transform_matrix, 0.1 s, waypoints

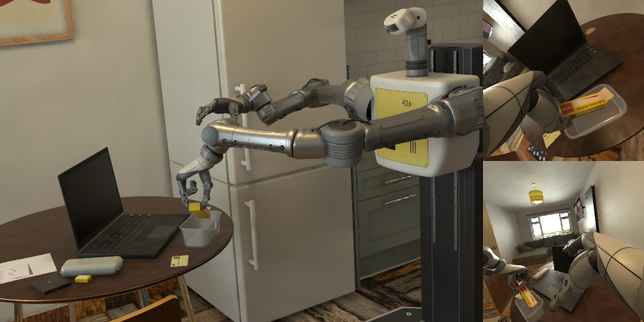R 502 -430 286, 59 61 -53, 81 -40 44, 104, tips 9 -10 133, 25 112 135, 7 113 135, -11 113 131. L 718 -200 120, 2 2 -100, -74 68 0, 17, tips 15 -28 134, 16 -72 135, 7 -48 68, -11 -47 60. Camera 1457 1414 670, -47 -85 -24, -86 50 -8
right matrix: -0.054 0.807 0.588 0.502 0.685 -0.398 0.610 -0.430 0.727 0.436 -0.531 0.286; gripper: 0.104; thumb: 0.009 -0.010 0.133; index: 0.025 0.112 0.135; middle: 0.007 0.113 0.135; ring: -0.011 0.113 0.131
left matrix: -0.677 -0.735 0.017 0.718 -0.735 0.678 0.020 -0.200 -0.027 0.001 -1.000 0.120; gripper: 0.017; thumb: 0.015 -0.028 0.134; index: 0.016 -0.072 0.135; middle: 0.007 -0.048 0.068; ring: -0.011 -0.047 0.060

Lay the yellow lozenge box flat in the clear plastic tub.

right matrix: -0.055 0.807 0.588 0.502 0.686 -0.398 0.610 -0.430 0.726 0.437 -0.531 0.286
left matrix: -0.663 -0.748 0.004 0.719 -0.748 0.663 0.000 -0.202 -0.002 -0.003 -1.000 0.082; gripper: 0.002; thumb: 0.013 -0.040 0.131; index: 0.018 -0.060 0.132; middle: 0.007 -0.047 0.069; ring: -0.011 -0.045 0.061
